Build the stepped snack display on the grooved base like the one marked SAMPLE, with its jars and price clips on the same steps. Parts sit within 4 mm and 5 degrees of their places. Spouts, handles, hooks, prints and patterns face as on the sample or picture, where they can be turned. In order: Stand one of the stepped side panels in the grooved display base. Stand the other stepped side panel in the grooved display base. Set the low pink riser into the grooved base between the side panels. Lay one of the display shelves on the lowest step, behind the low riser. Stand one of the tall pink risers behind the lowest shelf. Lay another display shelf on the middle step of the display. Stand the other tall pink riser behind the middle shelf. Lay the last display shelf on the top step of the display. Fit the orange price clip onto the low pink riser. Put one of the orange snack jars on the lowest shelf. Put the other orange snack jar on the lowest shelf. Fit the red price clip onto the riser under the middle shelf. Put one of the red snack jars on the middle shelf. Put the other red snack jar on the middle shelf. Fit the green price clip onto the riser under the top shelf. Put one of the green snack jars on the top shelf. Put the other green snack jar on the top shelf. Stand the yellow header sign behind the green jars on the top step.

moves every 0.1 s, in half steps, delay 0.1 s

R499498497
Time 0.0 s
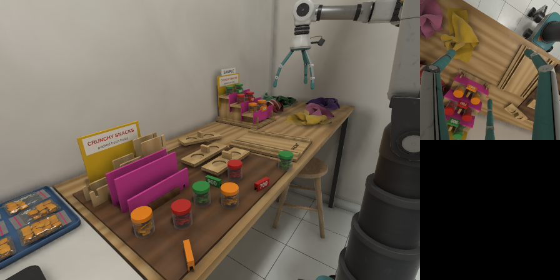C521 R597537508500600500432500427175t500404700i583548700m417548700e679472476

R489498491500496500500t500506500i495497500m505497500
R471498483500490500500t500512500i490494500m510494500
R449498473500482500500t500512500i490494500m510494500
R432498466500476500500t500511500i491495500m509495500
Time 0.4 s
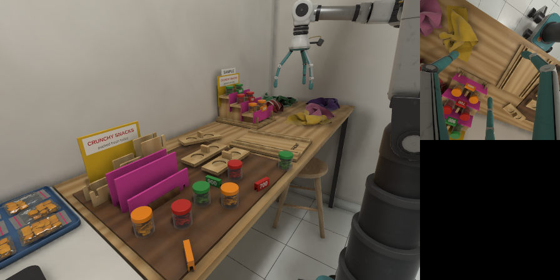C521 R595537506500600500434500425160t500414700i575543700m425543700e678473477

R423498461500474500500t500511500i490495500m510495500
R422498459502472501500t500511500i491495500m509495500
R422500459502472501500t500511500i491495500m509495500
R420500458500472500500t500511500i491494500m509494500
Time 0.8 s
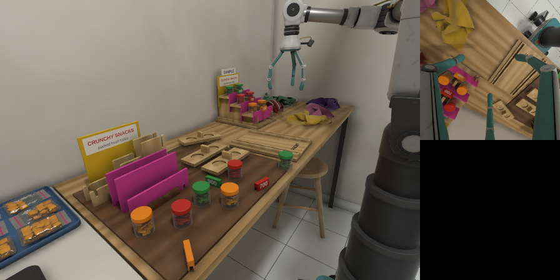C521 R583537501500600500446500416132t500428700i563537700m437537700e669477481

R420500458500472500500t500511500i491494500m509494500
R420500458500472500500t500511500i490494500m510494500
R422498459500472500500t500511500i490495500m510495500
R421498461500472500500t500511500i490495500m510495500
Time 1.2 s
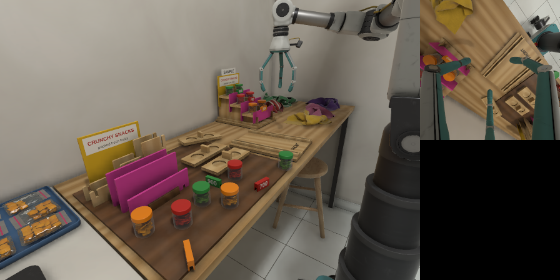C521 R570538495500600500460500409103t500443700i551529700m449529700e658482485

R421498461500472500500t500512500i490494500m510494500
R421500461502472501500t500512500i490494500m510494500
R422500459502472501500t500512500i490494500m510494500
R422500459502472501500t500512500i489494500m511494500
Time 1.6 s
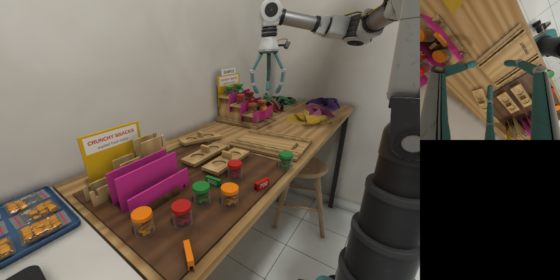C521 R557538489500600500474500403073t500459700i538522700m462522700e645485488

R420500458500472500500t500513500i489494500m511494500e430506506
R419498460500472500500t500513500i489494500m511494500e430490506
R422498459500472500500t500506500i489494500m511494500e432484505
R422498459499472502500t500506500i495497500m505497500e429486501
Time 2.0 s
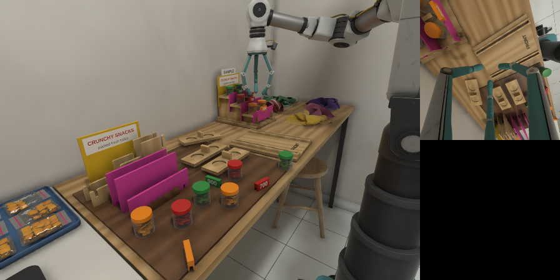C521 R544538483500600500490500401040t500476700i524514700m476514700e632486489

R422500459499472502500i495497500m505497500
R421500461502472501500t500506498i494496498m506496498
R421500461502472501500t500512496i485491495m515491495
R422500459502472501500t500499500i500499500m500499500
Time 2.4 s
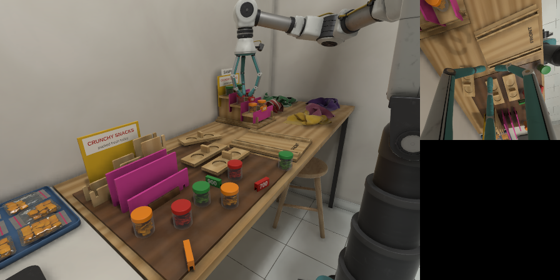C521 R532539477500600500505500400023t500482699i515509699m485509699e619484488

R422500459500472500500i505503502m495503502
R422498459499472502500
R422498459499472502500
R422500459502472501500
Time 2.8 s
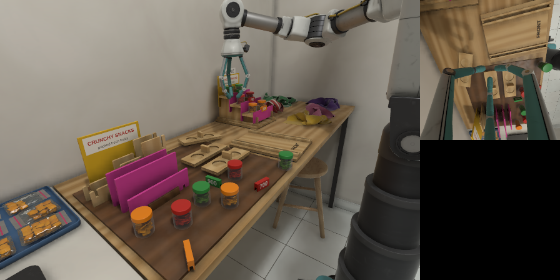C521 R519539471500600500521500402027t500480699i517510699m483510699e606484486

R422500459502472501500
R419500460502472501500
R419498460501472503500
R422500459499472502500
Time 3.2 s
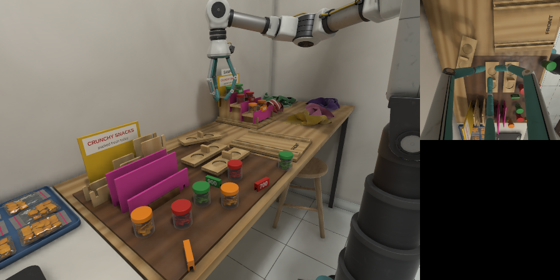C521 R506539464500600500536500407027t500480699i517510699m483510699e593484482

R422500459500472500500
R422500459500472500500
R421498461502472501500
R421500461502472501500
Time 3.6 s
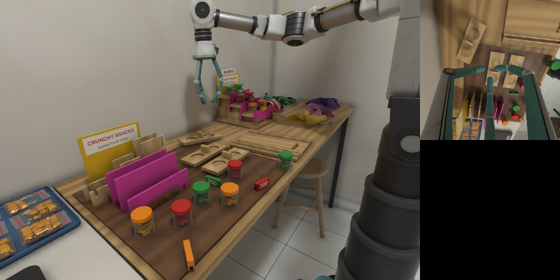C521 R494540458500600500550500414027t500480699i517510699m483510699e581482476

R422500459502472501500
R422500459501472503500
R424502460501474503500
R426506460501474503500
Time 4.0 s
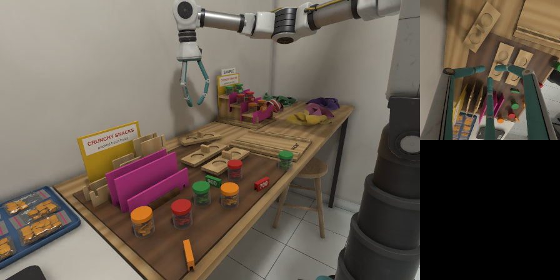C521 R481540452500600500563500422027t500480699i517510699m483510699e569480469

R434516466502478501500
R449526473502482501500
R469526482502488501500
hold
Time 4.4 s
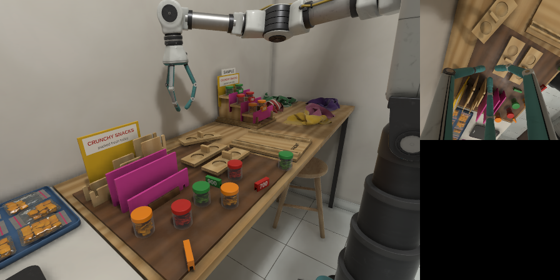C521 R471543447500600501572500431027t500480699i517510699m483510699e560479460

R495506496
hold
hold
hold
hold
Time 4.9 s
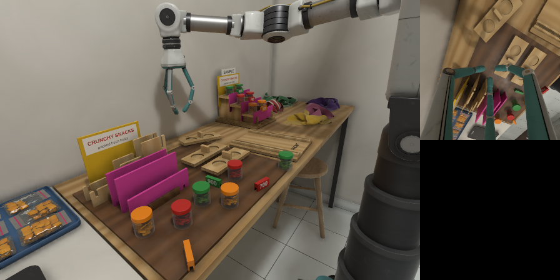C521 R469545447499600501573501432027t500480699i517510699m483510699e558479458

hold
R502496495
hold
R501496494
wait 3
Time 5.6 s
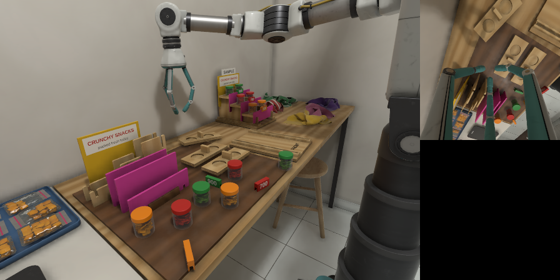C521 R470545447499600501573501432027t500480699i517510699m483510699e558479458

hold
B499505501
B496516503
R500498496500500500500 B492532505
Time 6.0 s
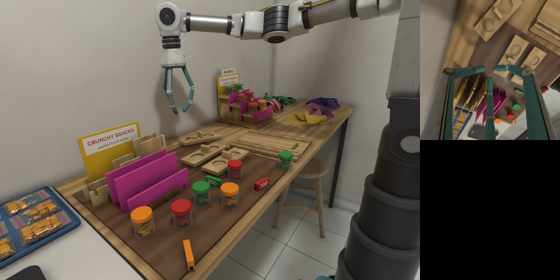C521 R469545446499600500574501432027t500480699i517510699m483510699e558479458

R495498487 B488546508
B485556510
B484558510
B485555509
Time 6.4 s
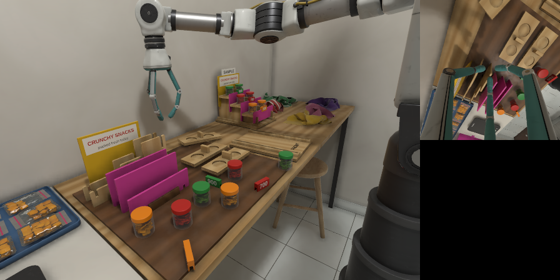C521 R458545424499600500575501434027t500480699i517510699m483510699e546479440

B488545508
B491531506
B495515504
hold
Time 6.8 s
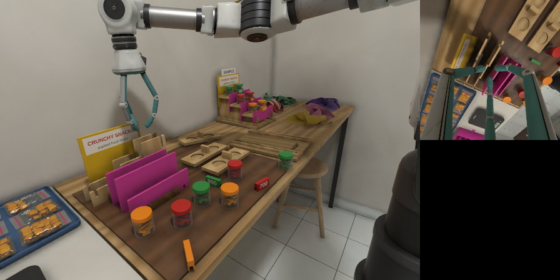C521 R446545404500600501576501435027t500480699i517510699m483510699e536479423

hold
hold
hold
hold
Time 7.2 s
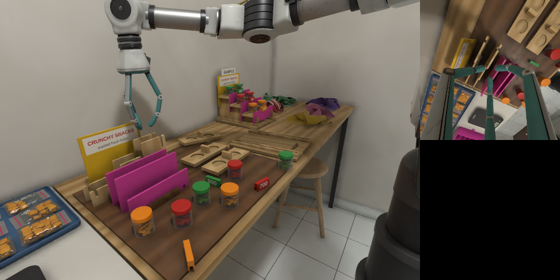C521 R449545407499600500576501436027t500480699i517510699m483510699e537480423

hold
hold
hold
hold
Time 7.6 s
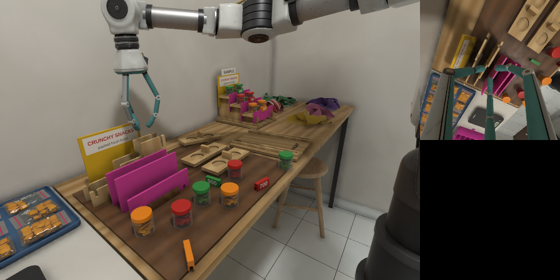C521 R448545405499600501577501436027t500480699i517510699m483510699e536479422

hold
R501510498 B500500500
R501524498
R501534498
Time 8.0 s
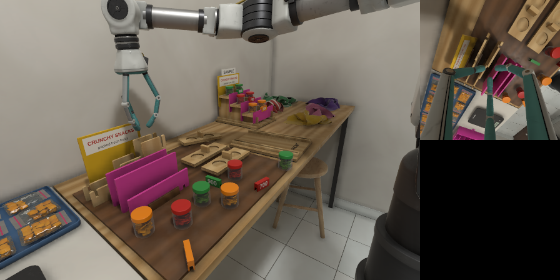C521 R448545406499600500577501436027t500480699i517510699m483510699e536479422

R501534498
R503522499
hold
hold
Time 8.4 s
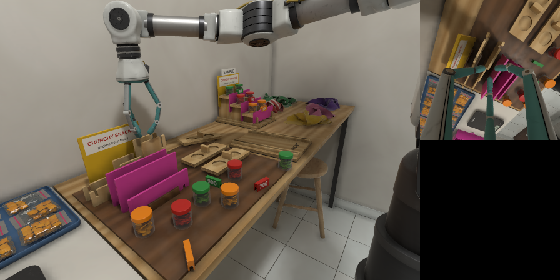C521 R448550406499600500577501436027t500480699i517510699m483510699e536482421

hold
hold
R502514496
R502528496
R503540497
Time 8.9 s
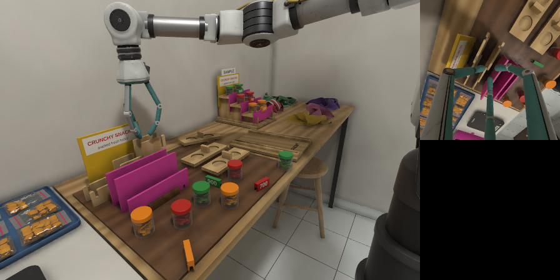C521 R448552406499600500577501436027t500480699i517510699m483510699e536482421

R501540498t500502500i498499500m502499500
R501536498t500504500i496498500m504498500
R501530498t500504500i496498500m504498500
R499522497t500504500i496497500m504497500
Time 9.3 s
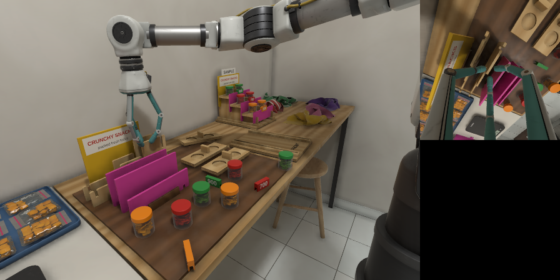C521 R448558406499600500577501436021t500483699i515509699m485509699e537486421

Ri497498499m503498499
Rt500507498i490494497m510494497
R502498496t500504500i497498500m503498500
Rt500499501i498499501m502499501
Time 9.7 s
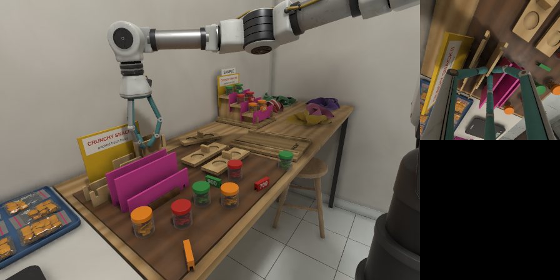C521 R448561406499600500577501436007t500488699i508505698m492505698e537487421

Ri504502501m501499501
Rt500498500m503498500
Rm504497500
hold
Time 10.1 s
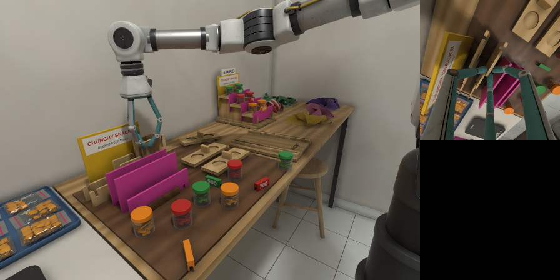C521 R448560406499600500577501436010t500486700i511506699m494504699e537487421

Rt500502500i499499500m501499500
Rt500508497i491495497m507495496
Rt500514495i484490493m515491492
Rt500516493i482489491m518488490
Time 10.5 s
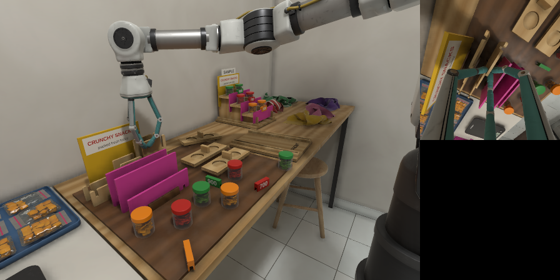C521 R448561406499600500577501436003t500488699i507504698m497503699e537487421

Rt500515495i484491493
Ri484491493
hold
hold
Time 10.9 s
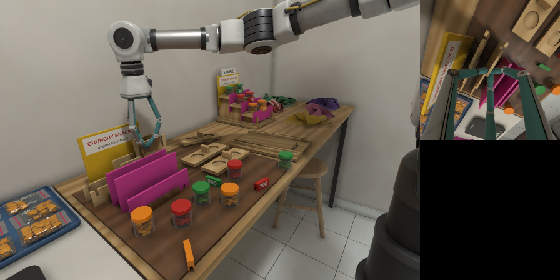C521 R448561406499600500577501436001t500489698i506503697m498503698e537487421

R499472497
R501446498
R503412499500498500500
R508394501500496500500
R516382509500494500500
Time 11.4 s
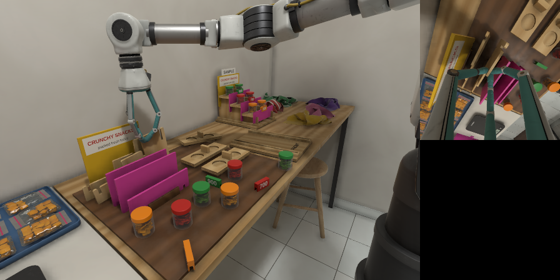C521 R448554406499600500577501436001t500489698i506503697m498503698e537484422

R526382516501490498500
R539388526501484498500
R553396534499478497500
R567412545498472499500
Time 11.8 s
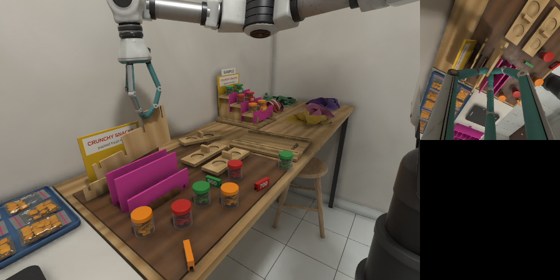C521 R451536408499600501580501440001t500489698i506503697m498503698e539475426

R582426556498466499500
R597444567500460500500e586472573
R608460576499456497500e600476575
R617478582499452497500e612484574
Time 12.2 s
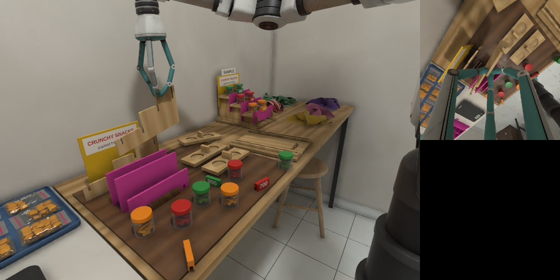C521 R463523417499600500589501454001t500489698i506503697m498503698e549470436

R619492586499450497500e616482569
R620506584499450497500e621490562
R620516584499450497500e624496555
R620524584499450497500
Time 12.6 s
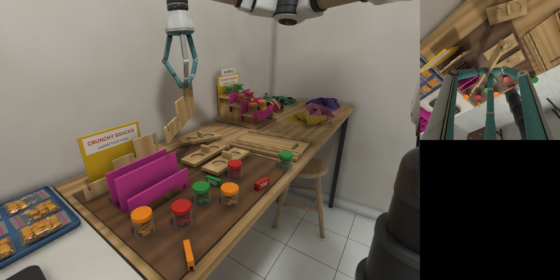C521 R482521431500600500598500480001t500489698i506503697m498503698e568467448

R618528583498450499500
R618534583498452499500
R617538581498452499500
R617538582499452497500
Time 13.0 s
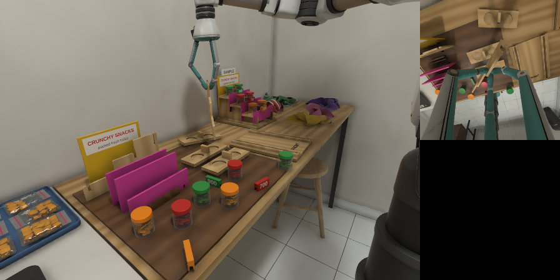C521 R501526445500600499600500508001t500489698i506503697m498503698e588468455

R617538582499452497500
R617540582498452499500
R617540582498450499500
R617540582498450499500
